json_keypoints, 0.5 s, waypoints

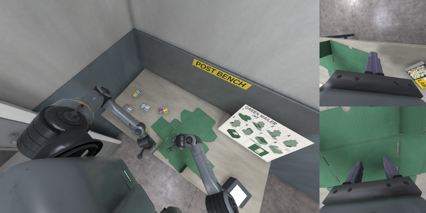R 344 11 37, 0 1 -100, -8 100 1, 58. L 177 90 62, 3 -34 -94, -7 94 -34, 0. Base. Camera 198 45 941, 26 30 -92, 76 -65 0
{"right": {"points": [344.3, 9.3, 157.2, 346.9, -28.0, 36.7, 340.7, 50.0, 37.8]}, "left": {"points": [173.2, 130.6, 174.9, 176.1, 98.9, 58.8, 177.6, 80.2, 65.6]}, "base": [0.0, 0.0, 0.000]}

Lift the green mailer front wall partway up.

{"right": {"points": [339.1, 7.3, 124.8, 343.1, -37.4, 4.7, 336.0, 52.7, 5.0]}, "left": {"points": [173.5, 130.8, 143.6, 176.5, 99.0, 27.5, 178.0, 80.3, 34.4]}, "base": [0.1, 0.0, 0.000]}
